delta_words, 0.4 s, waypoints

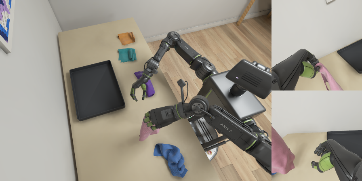R 28 900 492, 10 70 -71, -98 -6 -19, 28, tips 15 26 125, 21 68 126, 4 68 125, -13 69 122, -27 71 109. L 65 679 277, -33 93 17, 91 27 32, 0, tips 15 -43 122, 21 -56 125, 4 -55 124, -12 -52 121, -28 -53 110. Base. Camera 1835, 0 85 52, 100 0 0

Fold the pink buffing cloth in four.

R right 0 tipaway 0 open 1t500500500i500500500m500500500r500501500l500501500 L right 0 tipaway 0t502490496i499509497m500502499r500500500 B500500500
